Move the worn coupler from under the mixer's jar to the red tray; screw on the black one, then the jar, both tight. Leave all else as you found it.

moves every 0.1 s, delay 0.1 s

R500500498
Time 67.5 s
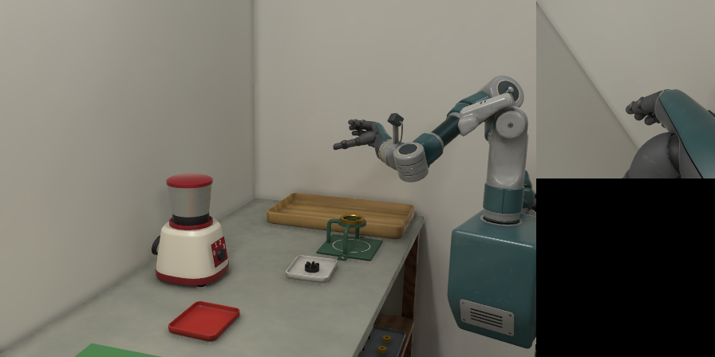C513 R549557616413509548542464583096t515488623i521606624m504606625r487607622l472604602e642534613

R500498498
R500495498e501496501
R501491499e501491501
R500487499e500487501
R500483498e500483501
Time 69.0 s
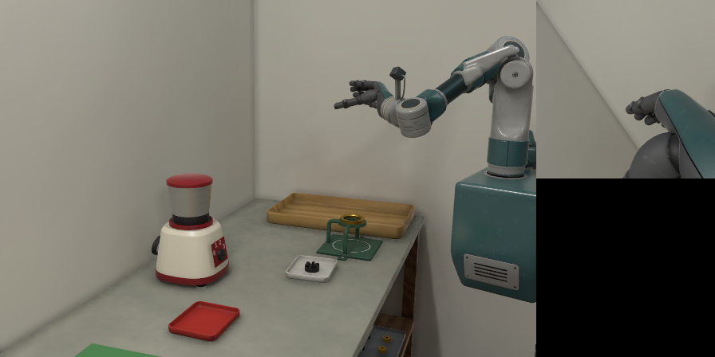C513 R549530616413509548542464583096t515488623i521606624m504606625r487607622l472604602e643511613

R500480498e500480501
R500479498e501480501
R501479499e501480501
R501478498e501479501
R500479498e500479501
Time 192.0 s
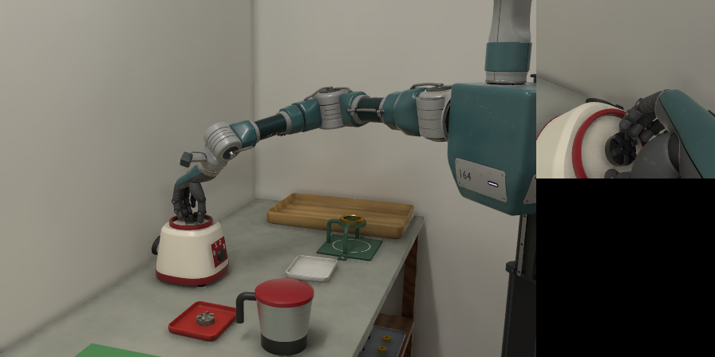C513 R450603592501600501415500553048t515515624i521578626m503579625r487579622l472581609e543540620

R501498500498458501500
R500498501498468501500
R500499501499479501500
R500499500500489500500
hold
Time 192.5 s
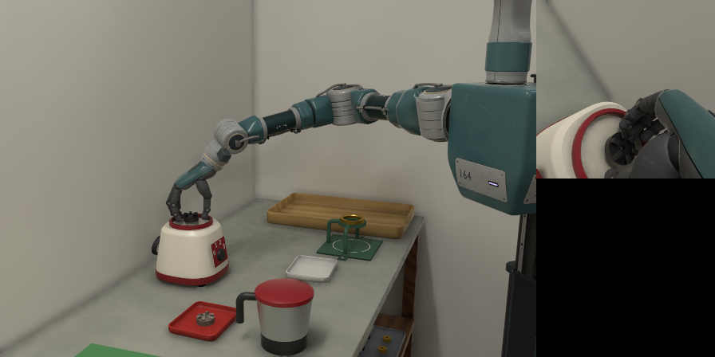C513 R450603592500600500401500487048t515515624i521578626m503579625r487579622l472581609e551538624

hold
hold
Rt500503500i500496500m501497500r500497500l501498500
R502499500499502500500t500509500i500491500m501491500r500491500l501492500
R502499500500505500500t500512500i500487500m500488500r500487500l500489500
R502499499500511500500t500511500i500488500m500488500r500487499l500490500
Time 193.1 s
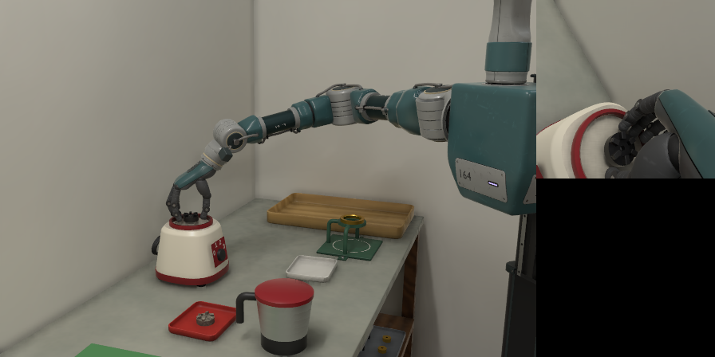C513 R450603592500600500401500485041t515519624i521574626m504575626r487576622l473578610e551538624

R501499498500517500500t501500500i499497499m500500499r501494499l500494500
R502500499501528500500t502506498i499496498m500501498
R502500499501538500500t503512496i499493497m500499498r500501500
R501499499500545500500t502515496i499490497m500497499e479501488
R500499499500549501500t502513497m500496499
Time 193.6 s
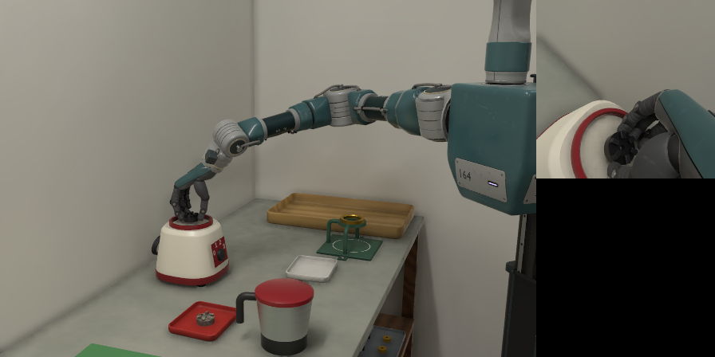C513 R450603592501600500404501527032t515524624i521571626m504571625r488565621l473568610e548539623

R500498499501551500500t502514497i499489498m500495499r500499500l500498500
R500498500501551500500t502514497
R500498500501551500500m501497499
R501498500501552500500
R501498500501552499500
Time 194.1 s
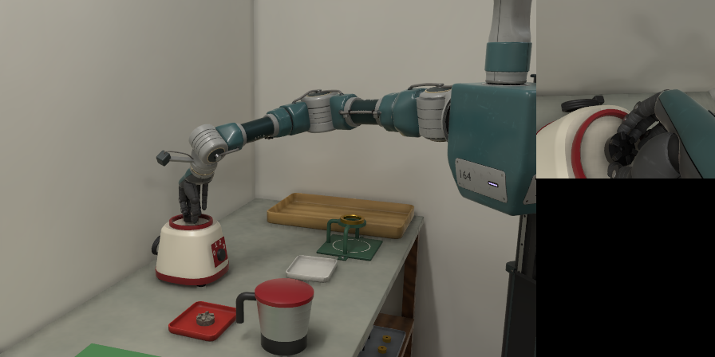C513 R450603592500600499464501593031t514523624i521569626m504569625r487564621l472566610e532542610

R501498500501551499500
R501498499501548500500
R501498499500544500500
R502497499500535500500
R502497499500525500500
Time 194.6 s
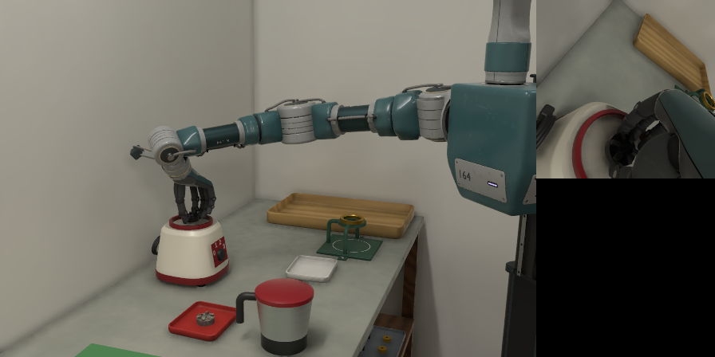C513 R450603592500600499552501586031t513524624i521570626m504570625r487564621l472566610e517546590

R502497499500514500500
hold
hold
R502498499500498500500t504512497i500491498m500496499
R502498499500495500500t502505499i500496499m500498500
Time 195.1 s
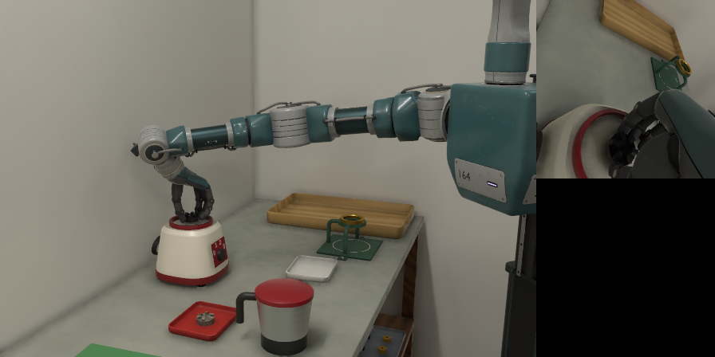C513 R450603592500600499571501571031t513524624i521570626m504570625r487564621l472566610e514546583

R502498500500489500500t500499500i499500500m500501500
R502498500500482500500i500501500r500501500l500501500
R502498500500471500500t499498500i500501500m500502500r500503500l500503500
R502499499499460500500t499498500i500502500m500503500r500504500l500504500
R502500499499452500500t499496500i500505500m500505500r500506500l500506500
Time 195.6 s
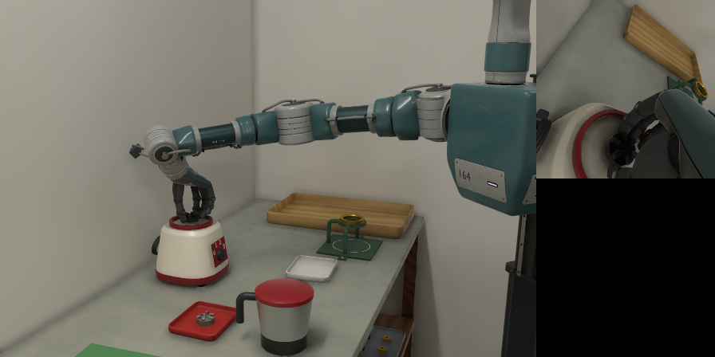C513 R450603592500600499547500588035t514522624i521572626m504572625r487565621l472567610e518545591

R502500499500450500500t501494500i500507500m500506500r500511500l500512500
R502499499500450500500i500505499m500504500r500510500l500511500
R502499498499449500500
R502500499499449500500t501499500
R502500499499449500500
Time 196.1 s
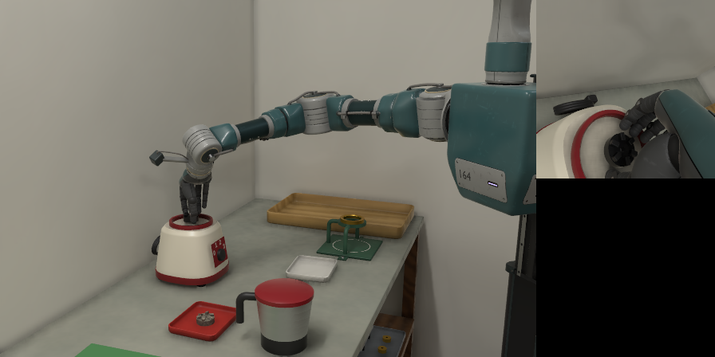C513 R450603592501600500458500591048t514516624i521579625m504578625r487578621l472581610e533542611

R502499499499449500500
R502499500499450500500i500499500
R501499500499453501500
R501499500499458501500
R501499500499469500500
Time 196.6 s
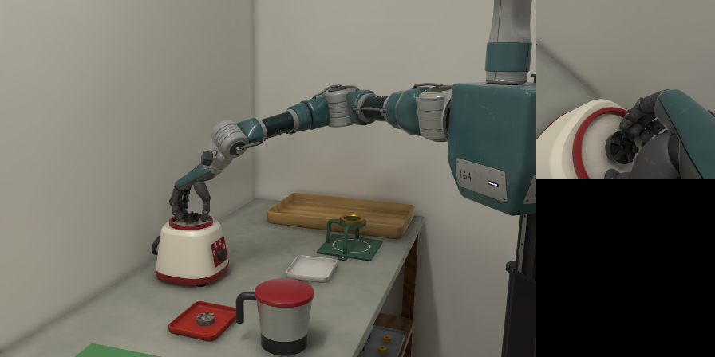C513 R450603592501600501402501519048t515515624i521578625m504578625r487578621l472581610e548539623

R500498500499479500500
R500498500499489501500
R501499500
hold
hold
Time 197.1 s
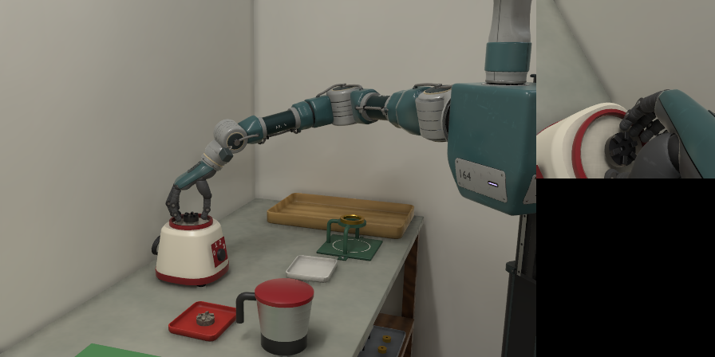C513 R450603592499600500401500484048t515515624i521578625m504578625r487578621l472581610e551538625

R501499499500501500500t500506500i500495500m500494500r500495500l500496500
R501499499500503500500t500511500i500489500m500489500r500489500l500490500
R502499499500507500500t500511500i500489500m500488500r500488500l500490500
R502499499500513500500t500510500i500489500m500489500r500489500l500490500
R502500499500523500500t501501500i500499500m500500499r500496500l500495500
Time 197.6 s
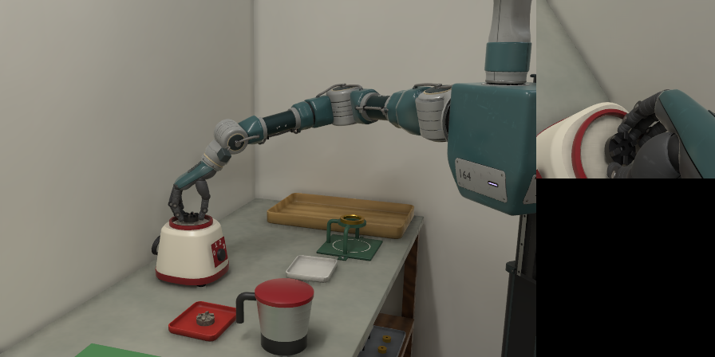C513 R450603592500600500400500492032t514523625i521571626m504569626r487567621l472571610e551538624

R502500499501533500500t502507498i500496498m500499498
R502500499501541500500t502513497i499493498m500497498e482502490
R501499499501547500500t502514497i499491498r500501500
R500499499501551500500t502514497i499489498m500494499r500499500l500499500
R500499499501552500500t502515496m501493498r500498500l500497500
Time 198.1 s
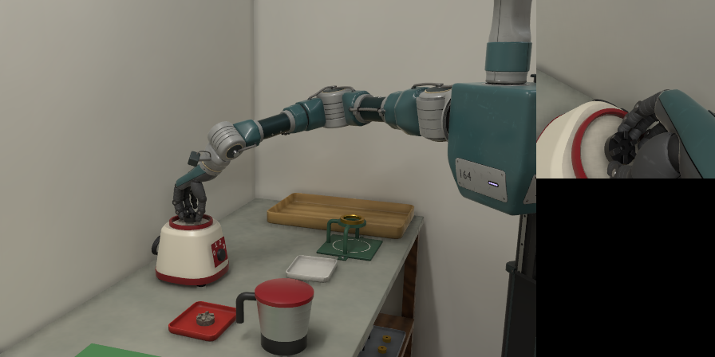C513 R450603592500600500419500558031t515524624i521571626m504569625r487565621l472567610e544539620

R501498500501552500500e462505468
R501499500502551500500
R501498499502551500500
R501498499501552500500
R501498499501551500500
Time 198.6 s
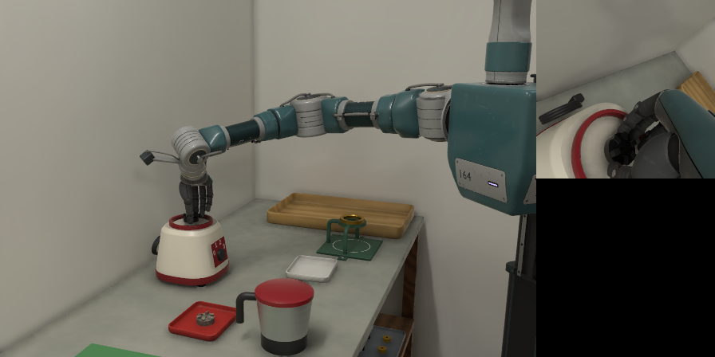C513 R450603592500600500501500600031t515524624i521570626m504568625r487563621l472564610e526543604

R501498499501547500500
R501498499501540500500
R501498499500530500500
R502497499500519500500
R502497499500509500500
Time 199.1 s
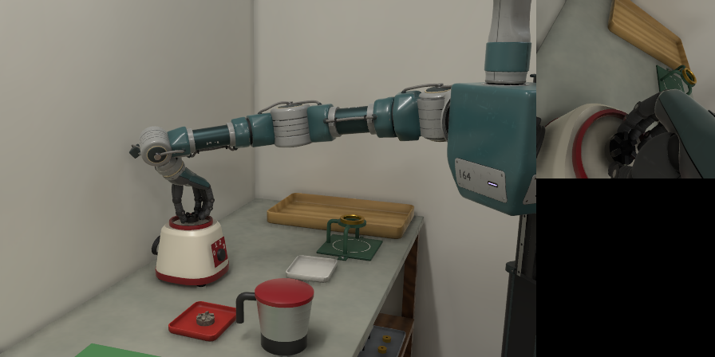C513 R450604592501600500567499574031t514524624i521570626m504569626r487563621l472564610e515546584

hold
hold
R502498499500498501500t503513497i500491498m500495498
R502498499500495501500t501505499i500496499m500498499
R501498499500489500500t500499500i500501500m500501500
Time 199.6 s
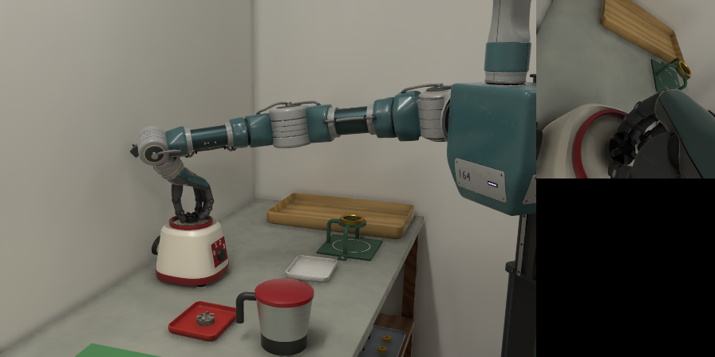C513 R450604592501600500569500573031t514524624i521571626m504569626r487563621l472564610e514546582

R501498499500482499500r500501500l500501500
R502498499500470500500t500498500i500501500m500502500r500503500l500503500
R502499500499459500500t500498500i500501500m500502500r500504500l500504500
R502499500499453500500t500495500i500504500m500504500r500506500l500506500
R502500499499450500500t500493500i500506499m500507499r500513500l501511500
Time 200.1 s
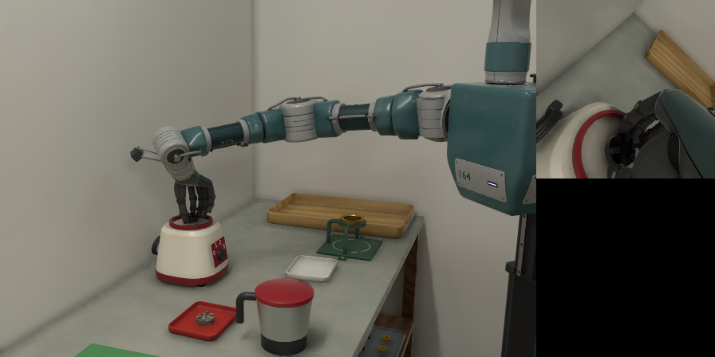C513 R449603592501600500522500597037t514521624i521573626m504572626r487566621l472568610e520544595

R503500498499449500500l500512500
R503499499499450500500i500502500m500503500
R502499499499450500500t501499500l500504499
R502500500499449500500r500501500
R502500500499449500500
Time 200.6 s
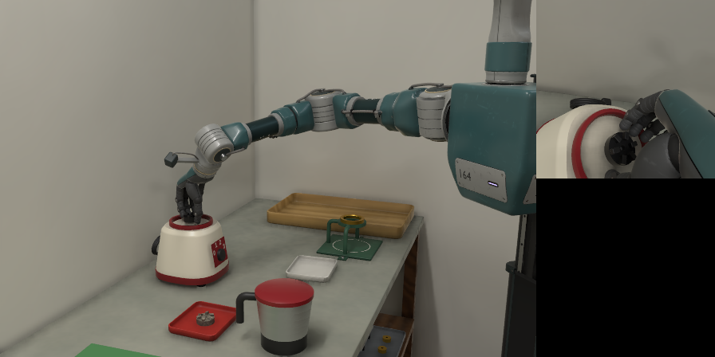C513 R450603592501600501433500575049t515515624i521579626m504579626r487578621l472581609e536541614

R502499500499450500500
R501499500499454500500
R501499500498459500500
R500499500498468500500
R500498500499478501500
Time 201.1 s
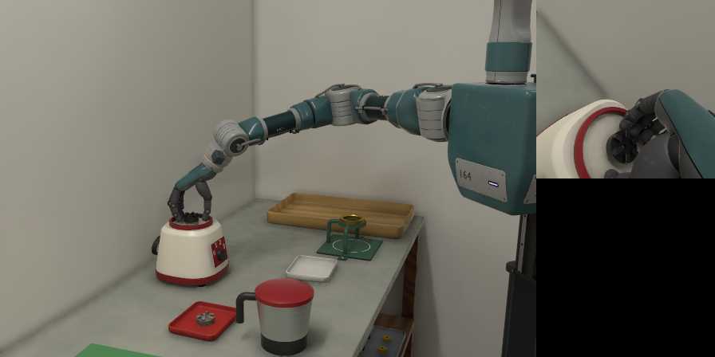C513 R450603592501600501400501498049t515515624i521578626m504579626r487579621l472581609e550538624

R501499500499489501500
R501499500
hold
R501499499500500500500
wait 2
Rt500502501i500497500m500497500r500498500l500497500
